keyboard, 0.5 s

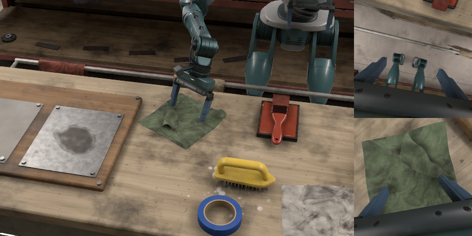R 9 1024 1215, -27 91 -32, -77 -1 64, 109. L 398 844 1404, 0 100 0, -98 0 22, 110. Camera 1902, -2 66 75, 100 2 0

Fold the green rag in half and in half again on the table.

R> d8 r1 w1 k1 e16 j1
